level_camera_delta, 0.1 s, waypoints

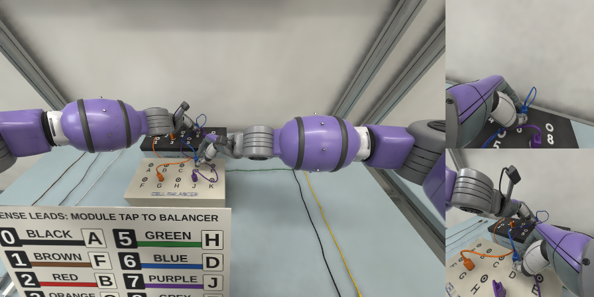R -78 378 317, -62 77 -16, -25 0 97, 1, tips 16 36 124, 16 59 125, 7 45 63, -10 43 56. L -109 385 494, 56 77 32, 49 0 -87, 2, tips 16 -35 124, 18 -57 125, 6 -45 63, -10 -43 56. Base. Head 0 46. Camera 510, 0 72 70, 100 0 0

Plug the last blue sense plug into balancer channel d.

R500502500500500500499t499513495i502488496m500499500r500499500 L500501500500501500499t501487496i501514495m500500500r500500500 B500500500
